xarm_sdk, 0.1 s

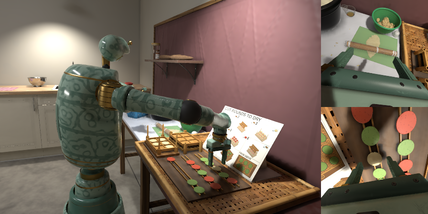R 570 -302 80, -1 -1 -100, -100 0 1, 66. L 461 403 204, 77 4 -64, 5 -100 -1, 110. Base. Camera -45 -1102 563, 35 91 -21, 93 -35 3
right.set_servo_cartesian([570.1, -301.9, 80.0, 179.4, -0.5, -89.9])
right.set_gripper_position(508)
left.set_servo_cartesian([460.6, 402.7, 203.6, -179.3, -50.1, 2.1])
left.set_gripper_position(850)
base.move(0.0, 0.0, 0.0)

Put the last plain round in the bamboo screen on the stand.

right.set_servo_cartesian([569.5, -302.0, 62.5, 179.3, -0.5, -90.0])
left.set_servo_cartesian([460.7, 402.7, 203.3, -179.3, -50.1, 2.1])
base.move(0.1, -0.2, 0.0)
